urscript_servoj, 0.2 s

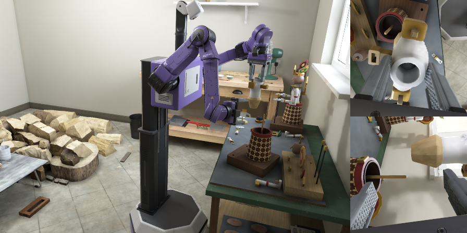R joints 144 -9 -16 130 -110 113 68, 455 -126 327, 39 91 -16, -3 18 98, 94. L joints 115 11 97 74 -19 -135 -166, 480 -15 468, 1 -1 -100, -97 24 -1, 49. Torso joints 769. Base. Camera 740 -1403 750, -42 84 -34, 89 46 3
servoj([2.5098, -0.1638, -0.2827, 2.2644, -1.9273, 1.9773, 1.1788]) # right
rq_move(0) # right
servoj([1.9992, 0.1867, 1.6932, 1.2897, -0.3354, -2.3514, -2.8966]) # left
rq_move(122) # left
set_torso([0.769])
set_base([0.000, 0.000, 0.0000])

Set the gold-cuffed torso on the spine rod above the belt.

servoj([2.5081, -0.1626, -0.2835, 2.2626, -1.9283, 1.9775, 1.1790]) # right
servoj([1.9915, 0.1395, 1.6918, 1.1934, -0.3475, -2.3716, -2.9342]) # left
rq_move(150) # left
set_base([0.000, 0.000, 0.0005])
